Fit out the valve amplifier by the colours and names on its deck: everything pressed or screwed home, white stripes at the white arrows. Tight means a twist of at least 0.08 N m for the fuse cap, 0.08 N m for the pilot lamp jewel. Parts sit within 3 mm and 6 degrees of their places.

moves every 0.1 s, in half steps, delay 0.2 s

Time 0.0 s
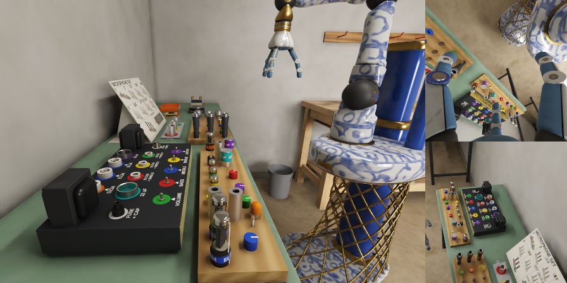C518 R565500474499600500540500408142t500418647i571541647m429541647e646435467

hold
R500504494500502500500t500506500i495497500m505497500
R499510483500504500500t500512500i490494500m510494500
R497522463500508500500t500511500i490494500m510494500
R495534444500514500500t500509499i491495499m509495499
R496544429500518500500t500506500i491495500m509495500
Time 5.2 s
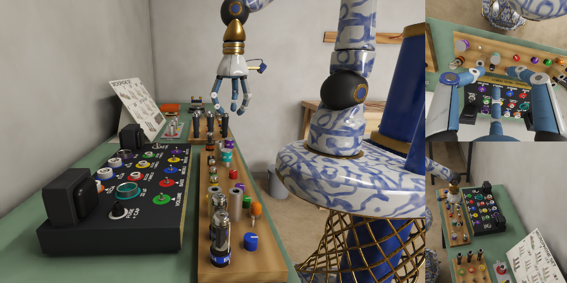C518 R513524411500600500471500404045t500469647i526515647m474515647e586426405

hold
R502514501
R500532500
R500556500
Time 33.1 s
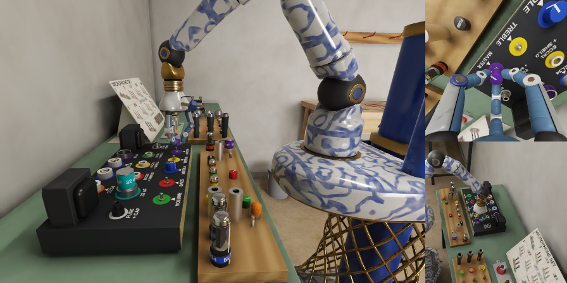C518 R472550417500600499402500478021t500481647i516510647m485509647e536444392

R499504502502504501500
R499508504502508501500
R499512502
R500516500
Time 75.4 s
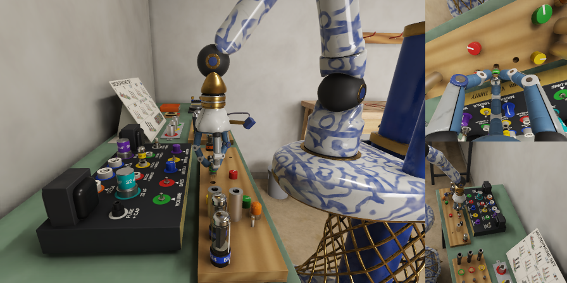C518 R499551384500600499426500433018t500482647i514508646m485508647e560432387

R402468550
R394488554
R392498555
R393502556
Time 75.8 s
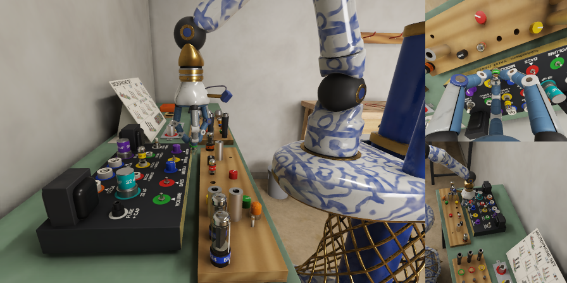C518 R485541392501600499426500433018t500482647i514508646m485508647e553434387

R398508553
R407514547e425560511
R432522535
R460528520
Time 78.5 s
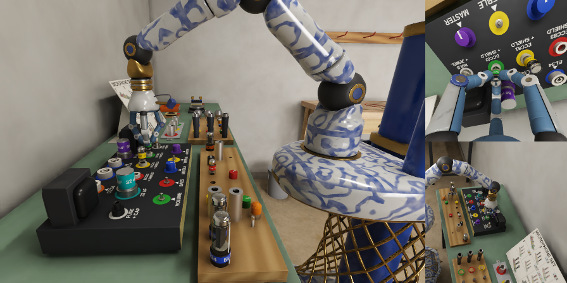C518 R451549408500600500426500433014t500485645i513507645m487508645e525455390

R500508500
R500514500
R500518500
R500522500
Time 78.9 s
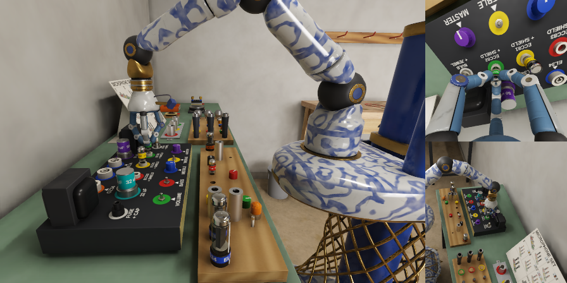C518 R451549408500600500426500433014t500485645i513507645m487508645e524455390

R500524500
R500524500m525484482
R500524500
hold
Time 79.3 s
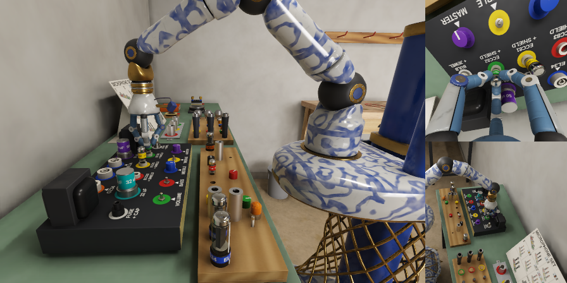C518 R451551408500600500426500433014t500485645i513507645m487508645e524456390

hold
R500512500t500510495i486492492m514492492
R500502500t500500501i499500500m501500500
R500502500t500499500i501500500m499500500
Rt500499500m499500500
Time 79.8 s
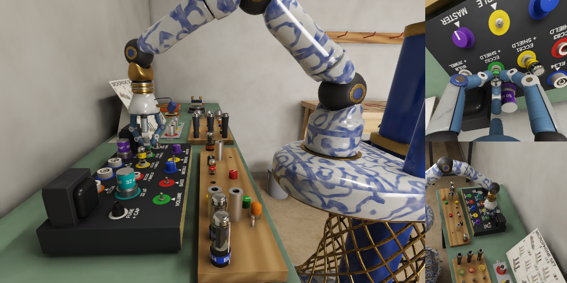C518 R451550408500600500426500433016t500484645i514507645m487509645e524455390

Rt500500499
hold
hold
Rm501499499
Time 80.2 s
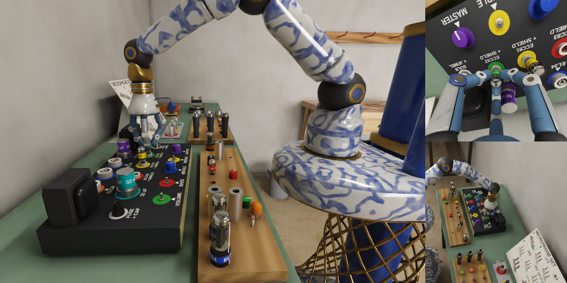C518 R451551408500600500426500433019t500482645i515508645m485509645e524456390

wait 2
Rm502499499
R500498500t500498499i501501499m499500499
R500484500t500494500i505504500m495503500
R500468500t500492501i507505501m493503501
R503456499t500495502
R509452499500498500500i503502501
R528468492500494500500
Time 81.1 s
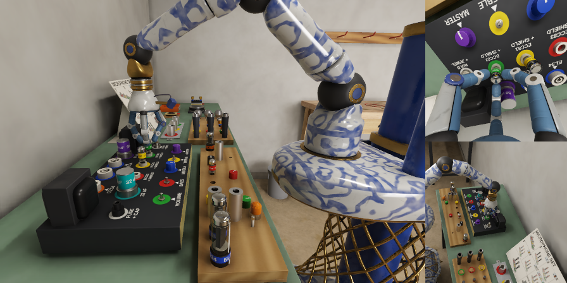C518 R451547408500600500426500433028t500477645i519511645m481511645e525454390

R553486486500490500500
R581496476500484500500
R602498472501480498500
R612500467501478498500e584444494
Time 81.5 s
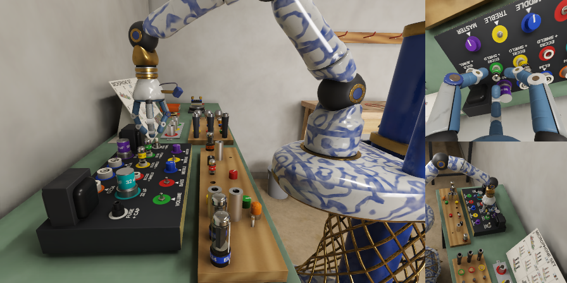C518 R460540406500600500430500429034t500475646i522513646m478512646e536444390

R614500468499478497500e586450501
R614500468499478497500
R616504468499478497500
R616522468501478498500
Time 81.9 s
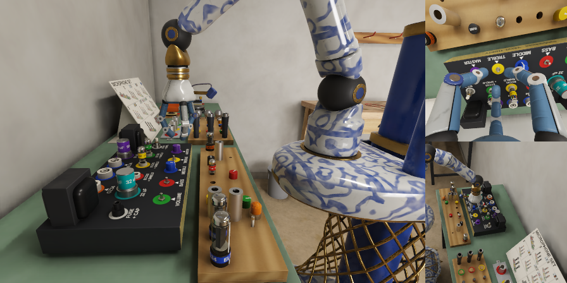C518 R484540400499600500442500418034t500475646i522513646m478512646e555433391

R609544468501478498500
R590566475499482497500
R569576481499486497500
R542564488501492498500
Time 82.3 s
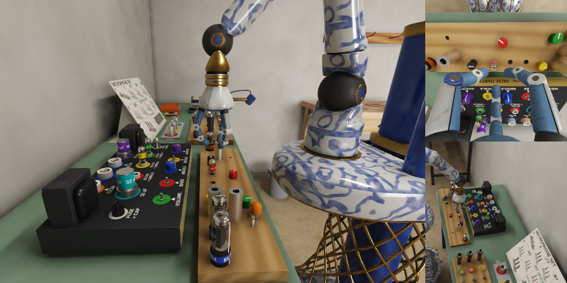C518 R506545393499600500455500411034t500475646i522513646m478512646e567428394

R518544495
R504520499
hold
R500500500
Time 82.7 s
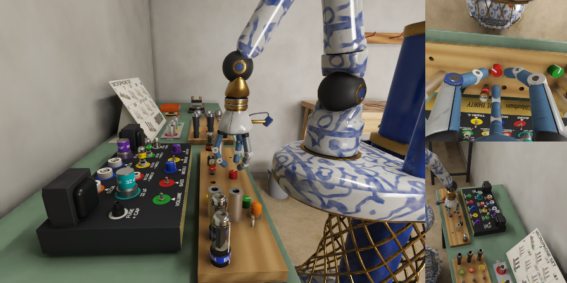C518 R516560391500600501461501408034t500475646i522513646m478512646e562430391

hold
hold
R500504500
R500510500
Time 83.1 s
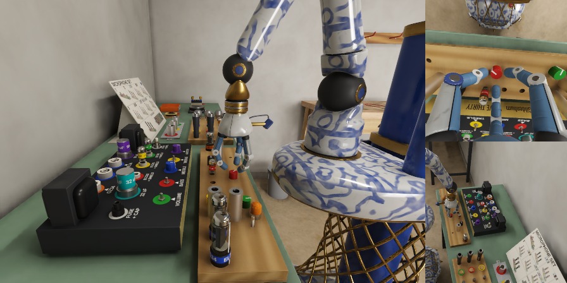C518 R516560391500600500461500408034t500475646i522513646m478512646e562430391

R498518499
R500520500
R500518500
R500514500
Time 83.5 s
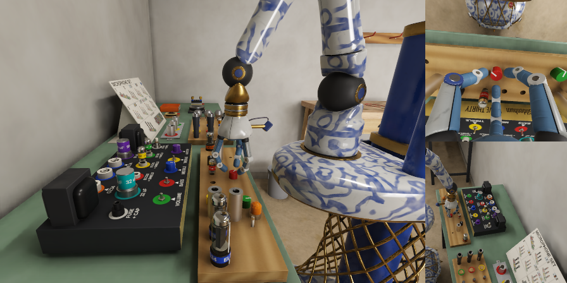C518 R516562391500600500461501408034t500475646i522513646m478512646e560431390

hold
hold
hold
Rt500505500i497498500m503498500
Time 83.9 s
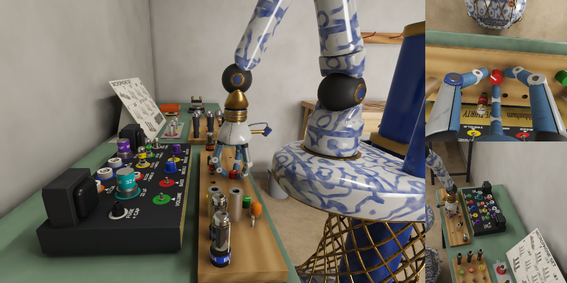C518 R515565391500600500461501408034t500475646i522513646m478512646e557432389

hold
Rt500505500i496498500m503498500
Rt500505500i496498500m504498500
Rt500504500i496498500
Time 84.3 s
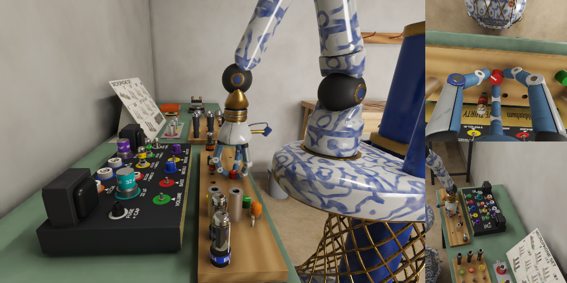C518 R515565391500600500461500408028t500479646i519511646m480511646e557432389

Rt500505500i496498500m504498500
Rt500501499i498499499m501499499
Rt500502498i497498498m503498498
hold
Rt500502499m503499499
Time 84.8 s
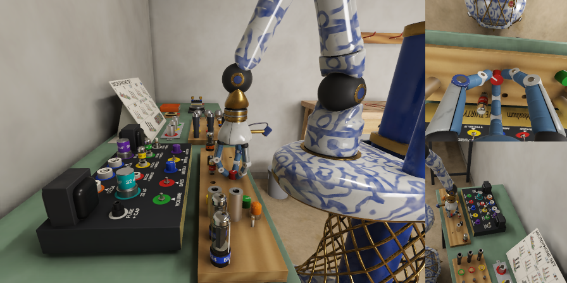C518 R515565391500600500461500408022t500483647i517510647m483510646e557432389

hold
hold
R498486499
R491468495498504499500
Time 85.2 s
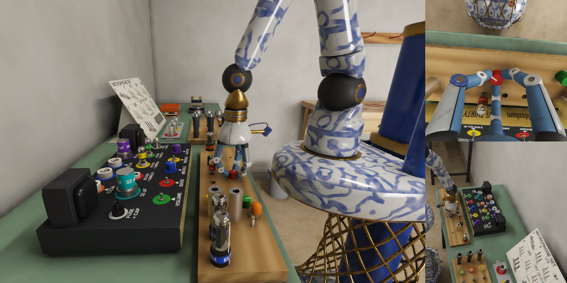C518 R516565391500600500461500408021t500483646i516510646m483510646e557432389

R471444484500516500500
R450430473500530500500
R426438457500548500500
R406458446500558500500e468518456
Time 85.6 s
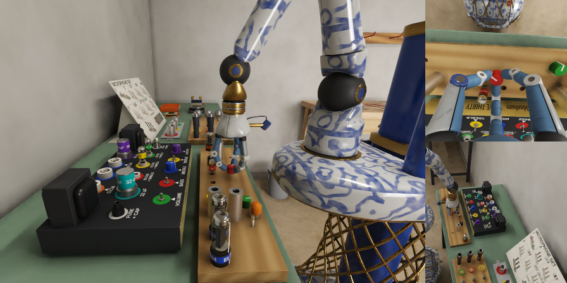C518 R511556388500600500453500412021t500483646i516510646m483510646e563430390

R395480441500564500500
R395494441502564501500
R402500445501560503500
R411502450499554502500
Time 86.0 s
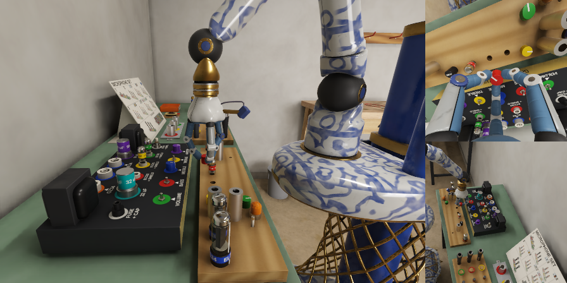C518 R491548376501600500420501440021t500483646i516510646m483510646e553436379

R436506464499540502500
R461512479499526502500
R482508490
hold
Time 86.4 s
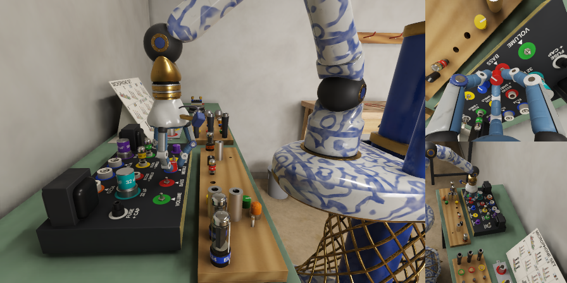C518 R476549367501600501405501469021t500483646i516510646m483510646e545443372

R500500500497500501500
hold
R499500502499500502500
hold
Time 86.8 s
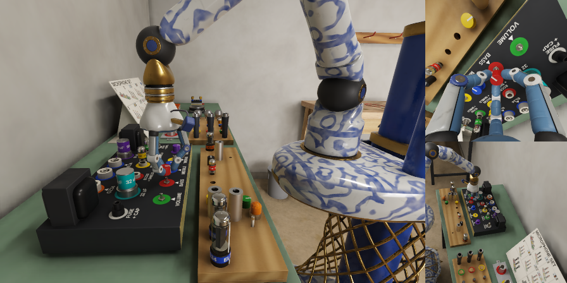C518 R474550366501600500403501474021t500483646i516510646m483510646e543445371

hold
R502502501
R504508501500502500500
R504512501
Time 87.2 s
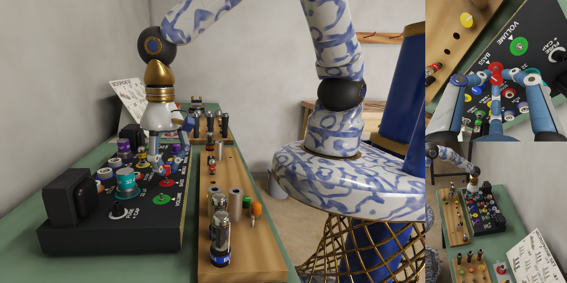C518 R473550366500600500403500474021t500483646i516510646m483510646e543445371

R502514501
R500518500
R500520500
R500514500
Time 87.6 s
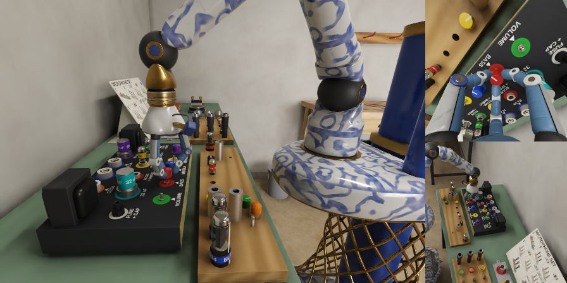C518 R474553366500600500403500475021t500483646i516510646m483510646e542446371

Ri497499499m503498499
hold
hold
Rt500511495i486492492m514491492
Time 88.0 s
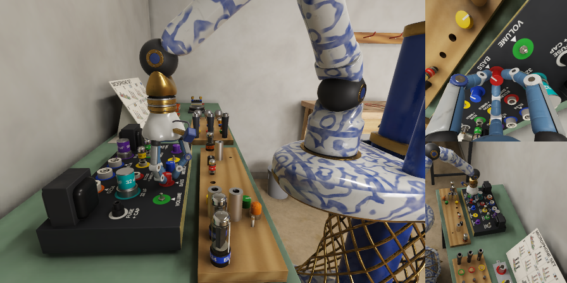C518 R474555366500600500403500475021t500483646i516510646m483510646e542446370

Rt500524486i470483478m530483478
Rt500535474i459477460m541477459
R500500500t500536473i459476458m542476457
Rm542477457
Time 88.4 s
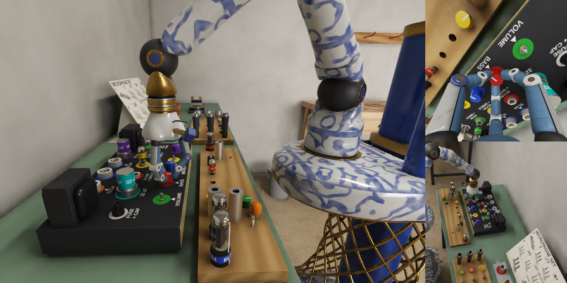C518 R474555366500600500403500475018t500484645i515509645m484508645e542446370

R499502502t500534474
Rm543478457
hold
hold
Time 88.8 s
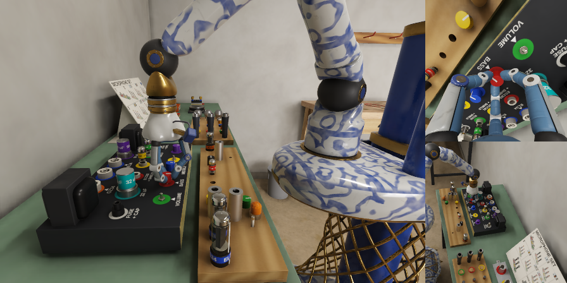C518 R474556366500600500403500475016t500486644i514508645m484507645e541447370

hold
hold
R498510499
R498518499
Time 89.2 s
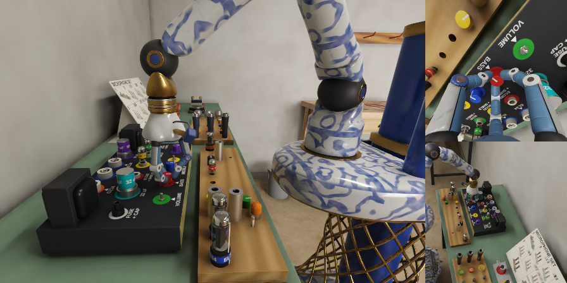C518 R474556366500600500403500475016t500486644i515508645m484508645e541447370

R500524500
R498528499m541477459
R498526499501498498500
hold
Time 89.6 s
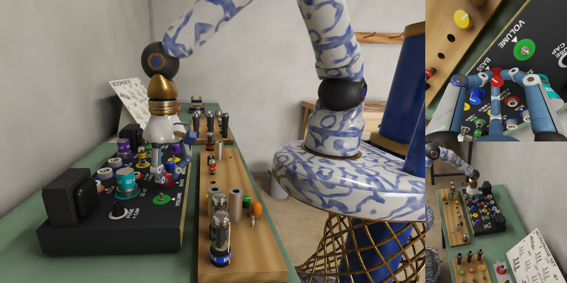C518 R474557366499600499403499475016t500486644i515508644m485507644e541447370

hold
R498514499
R498504499
R498500499
R498496499
